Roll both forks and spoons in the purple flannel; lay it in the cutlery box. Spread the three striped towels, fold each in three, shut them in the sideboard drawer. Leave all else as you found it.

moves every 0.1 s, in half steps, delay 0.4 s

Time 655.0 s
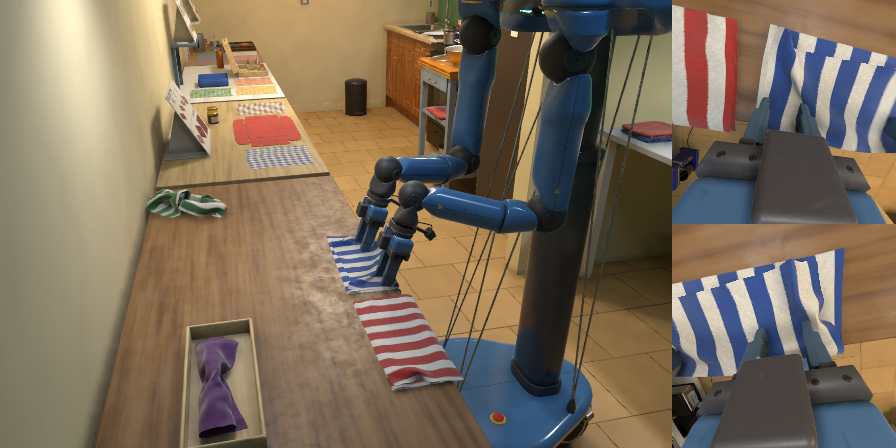C525 R516686605470595494481500598050e596640658 L527685557469595494480500598040e624641557

hold
hold
hold
hold
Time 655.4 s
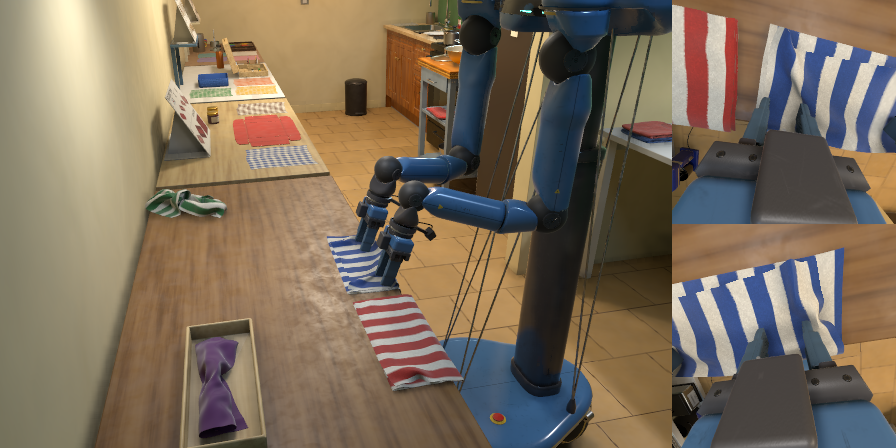C525 R516686605470595494481500598050e596640658 L527685557469595494480500598040e624641556

R500492500 L501494498
R498478499 L500480500
R494454501499500502500 L494456501
R490436507499502504500 L490438503499500504500
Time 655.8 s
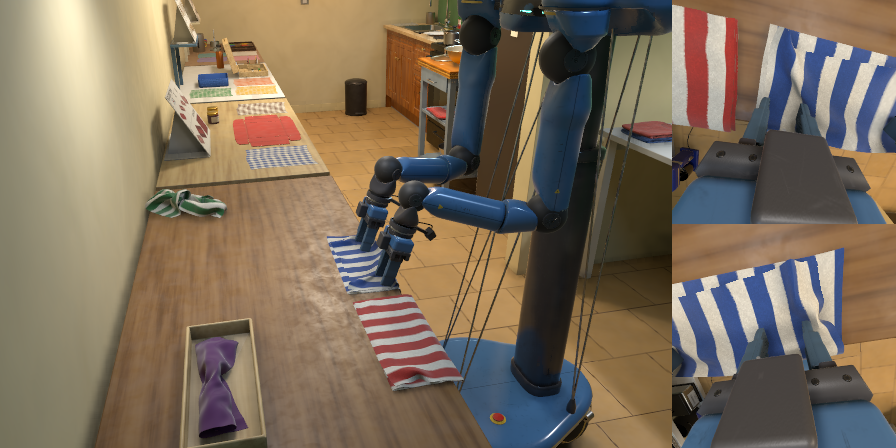C525 R516686605470595494481500598050e596640658 L527685557469595494480500598040e624641556

R479426524498506509500 L483426510498500509500
R469422542499508512500 L476420515497500510500
R459424554499508512500 L471422518496500512500
R453428560499508512500 L467428520498500513500
